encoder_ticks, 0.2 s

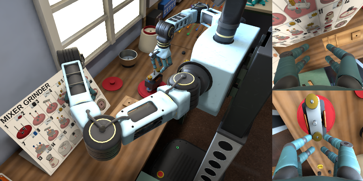R joints 77 44 -82 132 -98 95 -82, 331 -102 134, 1 0 -100, 98 -19 1, 28, tips 18 -22 131, 19 22 131, -19 16 129, -19 -15 129. L joints 82 77 -73 110 -88 99 -70, 426 358 200, -1 0 -100, -23 -97 0, 43, tips 19 30 131, 19 -30 131, -19 -29 131, -19 30 131. Torso joints 668. Base. Camera -69 674 815, 42 -57 -70, -81 -58 0
2926,2544,1110,3545,929,3129,1114,28,18,-22,131,19,22,131,-19,16,129,-19,-15,129,2985,2924,1213,3301,1044,3180,1247,43,19,30,131,19,-30,131,-19,-29,131,-19,30,131,668,0,0,2048

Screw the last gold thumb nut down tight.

2943,2537,1099,3513,939,3117,648,28,18,-22,131,19,22,131,-19,22,131,-19,-22,131,2985,2924,1213,3301,1044,3180,1247,43,19,30,131,19,-30,131,-19,-29,131,-19,30,131,668,0,0,2048
